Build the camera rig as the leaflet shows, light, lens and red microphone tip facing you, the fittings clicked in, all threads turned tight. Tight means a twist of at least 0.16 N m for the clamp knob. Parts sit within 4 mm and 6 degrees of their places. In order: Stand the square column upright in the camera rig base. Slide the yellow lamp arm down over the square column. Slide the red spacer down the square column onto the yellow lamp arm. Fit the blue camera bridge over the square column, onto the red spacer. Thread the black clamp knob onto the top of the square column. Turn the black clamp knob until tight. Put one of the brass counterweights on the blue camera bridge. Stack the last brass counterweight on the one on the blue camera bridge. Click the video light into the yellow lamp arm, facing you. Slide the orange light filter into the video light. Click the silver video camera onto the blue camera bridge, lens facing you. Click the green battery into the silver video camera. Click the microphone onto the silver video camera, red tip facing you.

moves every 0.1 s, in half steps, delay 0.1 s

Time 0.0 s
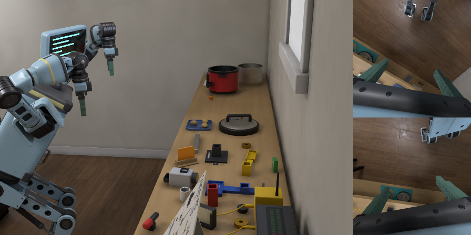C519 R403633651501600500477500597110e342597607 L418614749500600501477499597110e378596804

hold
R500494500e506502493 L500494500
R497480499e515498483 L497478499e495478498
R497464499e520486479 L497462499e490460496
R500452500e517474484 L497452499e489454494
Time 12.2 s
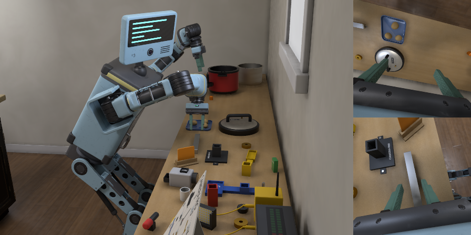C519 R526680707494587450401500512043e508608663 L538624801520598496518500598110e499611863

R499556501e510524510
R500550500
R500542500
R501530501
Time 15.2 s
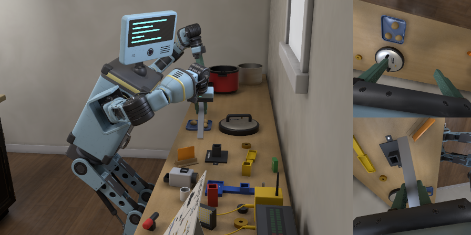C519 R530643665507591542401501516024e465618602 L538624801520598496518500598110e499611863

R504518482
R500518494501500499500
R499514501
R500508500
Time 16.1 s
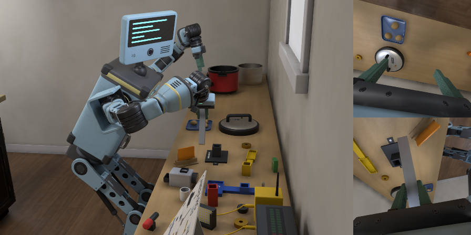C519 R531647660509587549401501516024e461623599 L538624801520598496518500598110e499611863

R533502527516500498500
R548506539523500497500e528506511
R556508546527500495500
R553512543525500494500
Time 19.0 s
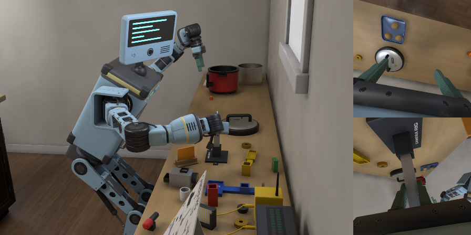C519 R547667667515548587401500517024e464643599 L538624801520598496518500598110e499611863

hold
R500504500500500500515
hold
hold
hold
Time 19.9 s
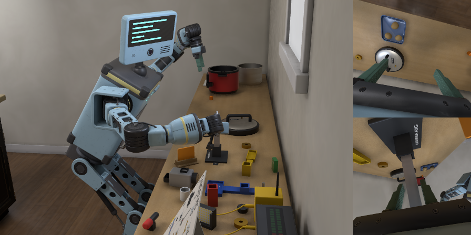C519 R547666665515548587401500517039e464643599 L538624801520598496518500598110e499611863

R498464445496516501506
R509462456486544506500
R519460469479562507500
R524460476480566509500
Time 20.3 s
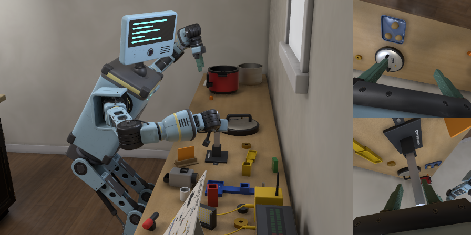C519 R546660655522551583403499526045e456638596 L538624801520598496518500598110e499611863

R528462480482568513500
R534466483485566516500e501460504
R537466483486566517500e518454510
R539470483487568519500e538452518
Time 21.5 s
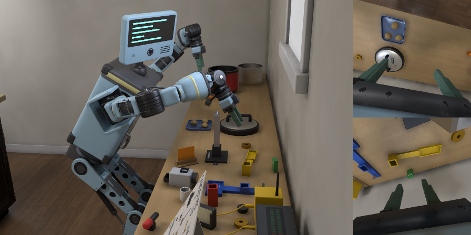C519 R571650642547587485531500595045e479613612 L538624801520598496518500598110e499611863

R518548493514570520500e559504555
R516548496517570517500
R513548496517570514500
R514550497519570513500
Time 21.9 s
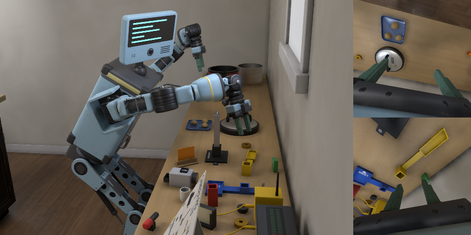C519 R575661641521595476576500565045e492614624 L538624801520598496518500598110e499611863

R513550498521570510500
R511550500523570505500
R510548501523568503500e521530521
R509546503520564500500e516526513
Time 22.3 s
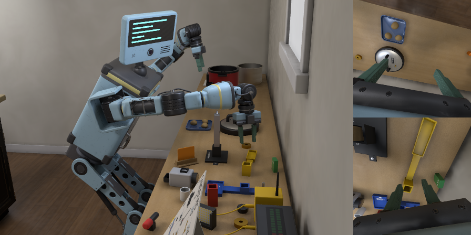C519 R578672640503599485599500517045e500622632 L538624801520598496518500598110e499611863

R509540503516556498500e506526503
R506534503514542497500e503520494
R504528501510528498500
R501526499504514499500
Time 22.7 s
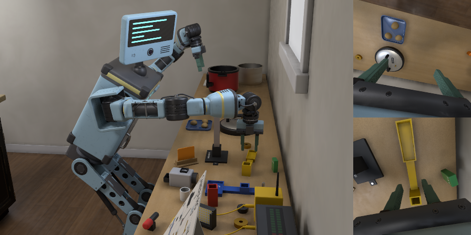C519 R579681641500600498597500475045e502627634 L538624801520598496518500598110e499611863

R501520501
R500514500
R500508500
hold
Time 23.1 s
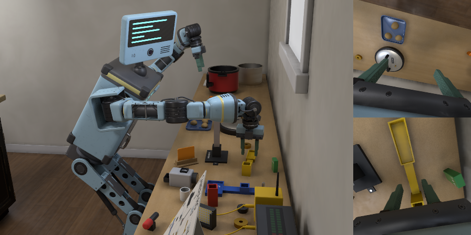C519 R579685641500600500595500469045e502629633 L538624801520598496518500598110e499611863

hold
R500510500500498500500
R500522500
R500534500
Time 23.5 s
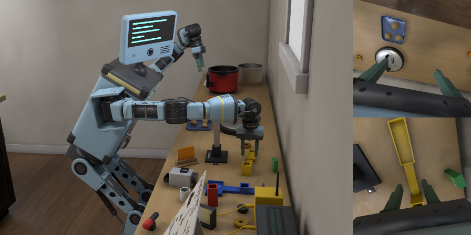C519 R579687641500600500595500470045e502630633 L538624801520598496518500598110e499611863

R500540500
R497540500
R500532500
R500524500
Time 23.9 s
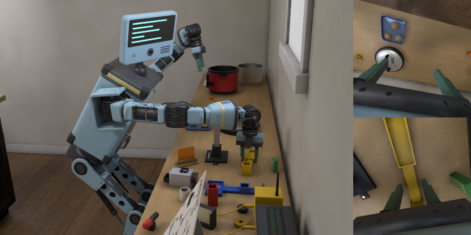C519 R579694641500600500595500470045e502634632 L538624801520598496518500598110e499611863

R500516500
hold
R500502500
R500500500500500500469
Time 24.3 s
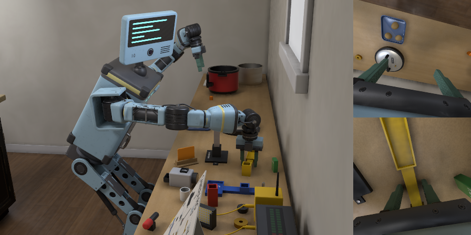C519 R579698641500600500595500470045e502636632 L538624801520598496518500598110e499611863

hold
hold
hold
hold
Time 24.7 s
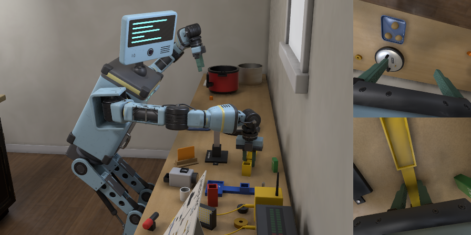C519 R579698641500600500595500470025e502636632 L538624801520598496518500598110e499611863

hold
R500484500500500500490
R499466501
R494438506500498500500e497464497
R490416510e493454496
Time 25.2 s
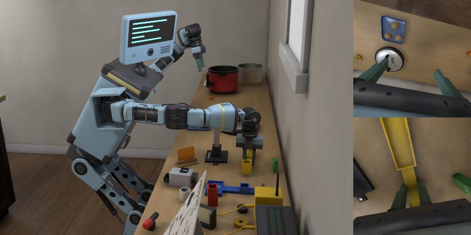C519 R579696641500600500595500470025e502635632 L538624801520598496518500598110e499611863

R483398517500496500500e487446493 Le501500499
R476390524501494501500e484446493
R472386529e483440497
R468388533500496500500
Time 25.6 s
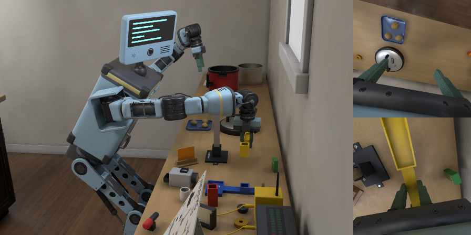C519 R576674645500600500596500473025e500624630 L538625801520598496518500598110e499611863

R462392539500496500500
R458396543500496500500
R451404550499496501500
R445412556500494503500
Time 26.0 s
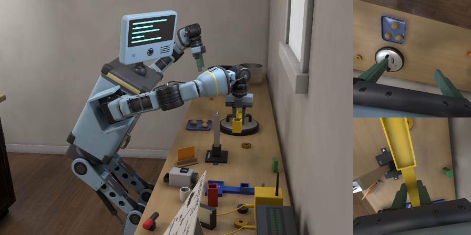C519 R568650653501600500597499476025e495612630 L538624801520598496518500598110e499611863

R437424564501494501500e476452502
R430436571e476458499
R423454579500496500500e479466499
R423472581
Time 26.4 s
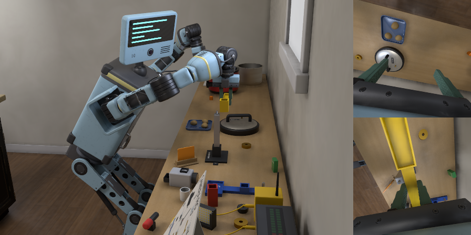C519 R554633667500600500598500479025e490602630 L538624801520598496518500598110e499611863

R427490577501496501500
R434506570501496501500
R454524550
R473534530501498501500
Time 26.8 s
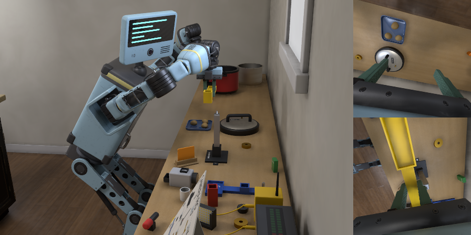C519 R539630683500600500598500482025e487598630 L538624801520598496518500598110e499611863

R489532514
R497524503
R500516500
R500508500
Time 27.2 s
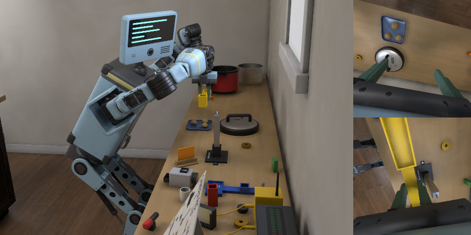C519 R535636687500600500599500483025e488600628 L538624801520598496518500598110e499611863

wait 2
R500500500
hold
R504500499
R524502496
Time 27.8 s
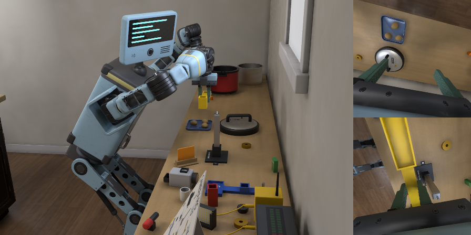C519 R535638687500600500599500483025e488601628 L538624801520598496518500598110e499611863

R545504494
R559508494e521502527
R562510494
R547516495
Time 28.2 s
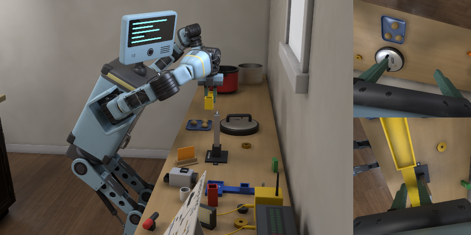C519 R543639686499600500599501483025e491602631 L538624801520598496517500598110e499611863

R525524497
R510524498
R501520499
R500516500
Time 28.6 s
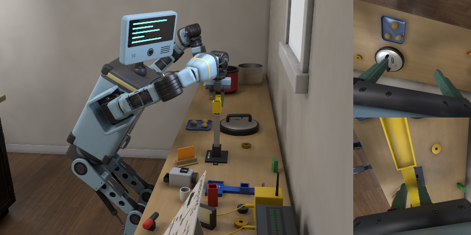C519 R550643685500600500599500483025e494604634 L538624801520598496518500598110e499611863

R500514500
R500512500
R500508500
hold
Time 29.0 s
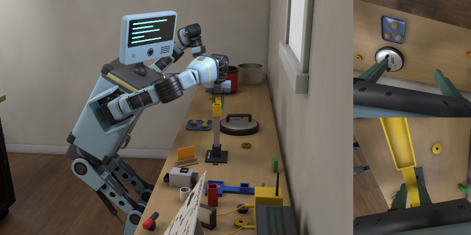C519 R550646685500600500599500483025e495606633 L538624801520598496518500598110e499611863

hold
hold
R500518500
R500538500
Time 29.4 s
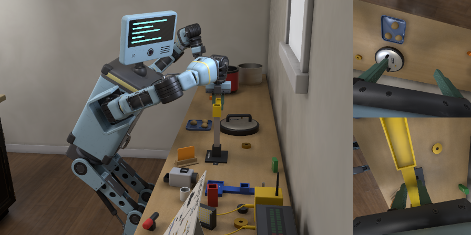C519 R550647685500600500599500483025e495606633 L538624801520598496518500598110e499611863

R500554500
R500564500e503522489
R500570500
R500570500
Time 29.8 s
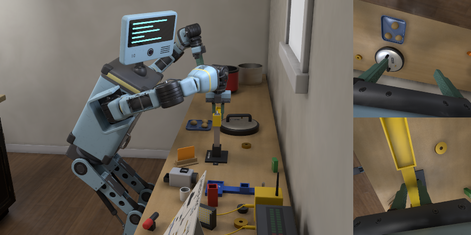C519 R550660685500600500599500483025e495611631 L538624801520598496518500598110e499611863

R500570500
R500568500
R500560500
R500548500
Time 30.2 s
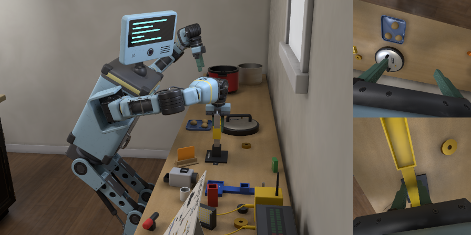C519 R550675685500600500599500483025e497618629 L538624801520598496518500598110e499611863

R500536500e501508499
R500526500e500508497
R500514500e501508499
R500508500e501502501
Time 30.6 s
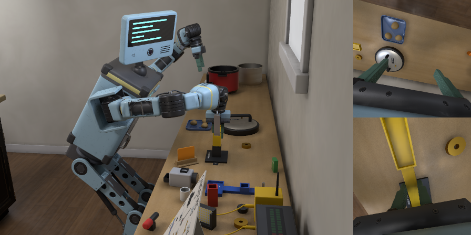C519 R550682685500600500599500483025e498621628 L538624801520598496518500598110e499611863

hold
hold
hold
hold
R500500500500500500515
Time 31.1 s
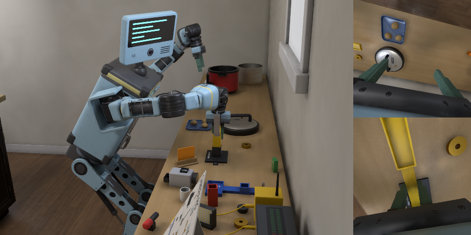C519 R550683685500600500599500483025e498622628 L538624801520598496518500598110e499611863

hold
hold
hold
R500492500
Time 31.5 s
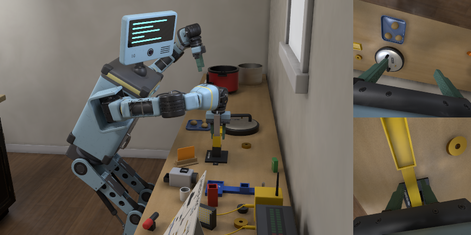C519 R550683685500600500599500483040e498622628 L538624801520598496518500598110e499611863

R500476500
R500456500
R500438500
R500422497500500500515
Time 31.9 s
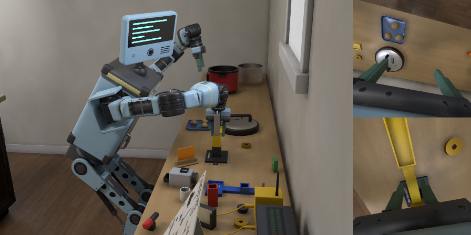C519 R550678685500600500599500483040e497619628 L538624801520598496518500598110e499611863

R500408492
R497396477500496500500e482450502
R494386463500494500500
R491388446500494500500
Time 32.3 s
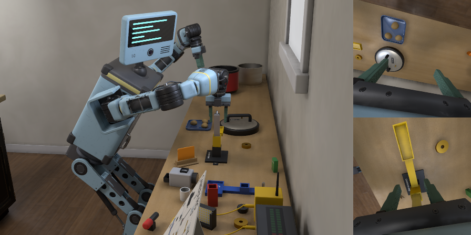C519 R550658683500600500599500484055e494611629 L538624801520598496518500598110e499611863

R489400425500494500500
R488432407500494500500
R485476390499494501500e451502450
R485522384499494501500
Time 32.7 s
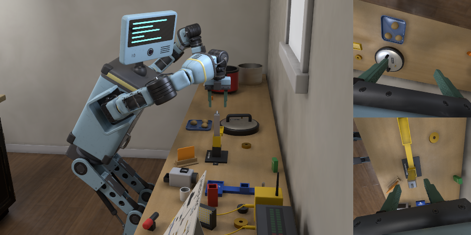C519 R548637667500600501599500489055e487605624 L538624801520598496518500598110e499611863

R485558390500494500500
R488578404500496500500
R489584414500496500500
R489578428500496500500e466538464
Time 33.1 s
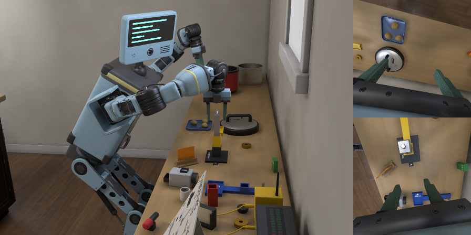C519 R544647643500600501600500493055e477613611 L538624801520598496518500598110e499611863

R491564441500496500500e470526473
R495544456
R497528472
R497514483
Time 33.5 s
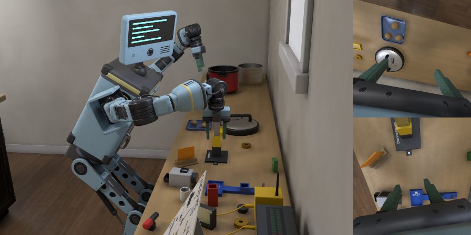C519 R542662630500600501600500496055e470620604 L538624801520598496518500598110e499611863

R499504493
hold
hold
hold
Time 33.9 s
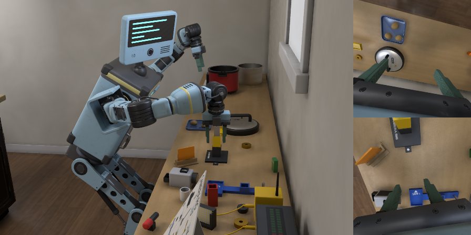C519 R542663628500600500600500496055e469621604 L538624801520598496518500598110e499611863

R500500500
B500497500
B500492500
R500500497500498500500 B500487501
B500482501
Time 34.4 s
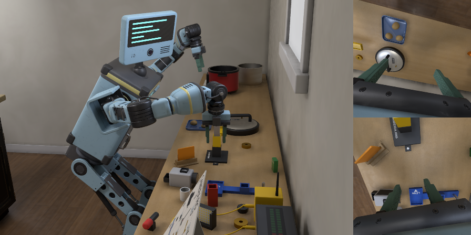C519 R542663627500600500600500496055e469621602 L538625800520598496518500598110e499611862

R499502499500500500500 B499477501
R500502500 B499473500
B500470501
B500467501
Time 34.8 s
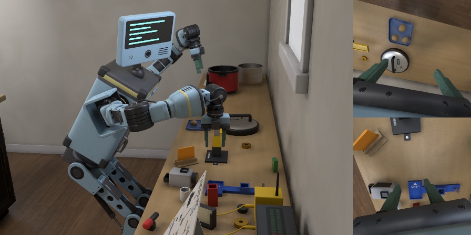C519 R540663616500600500600500496055e468621593 L535624789520598496517500598110e497611853

B500465501
B500464501
B500464501
B499465501
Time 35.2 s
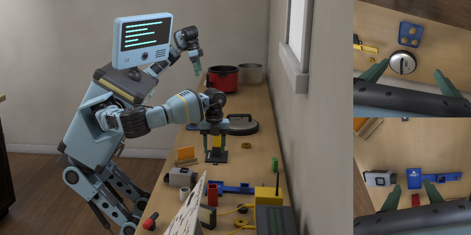C519 R538664601500600500600500497055e465621578 L532624774520598496517500599110e494611838

B499466501
B500468501
B500470501
B500474501
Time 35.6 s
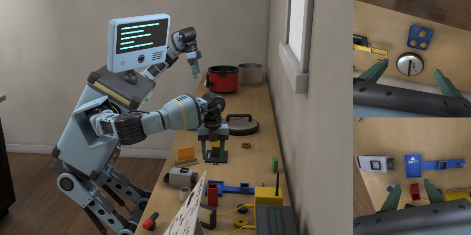C519 R535663587500600500600500497055e463621564 L529624760520598496517500599110e491611824

B500478501
B500483501
B500488500
B500493500
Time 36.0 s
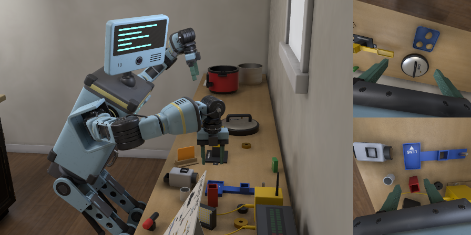C519 R534664579500600500600500497055e462621554 L528624752520598497516500599110e489611814

hold
hold
R496514482500498500500
R493530459
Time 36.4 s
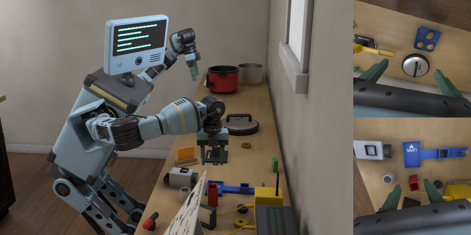C519 R534664577500600500600500498055e462621552 L527624750520598496516500599110e488611812

R493538450500498500500
R494534458500496500500
R496530476
R497524492
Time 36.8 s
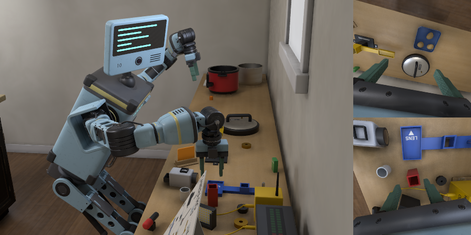C519 R532671567500600500600500500055e458625550 L527624750520598496516500599110e488611812

R500516500
R501508501
R500504500
hold
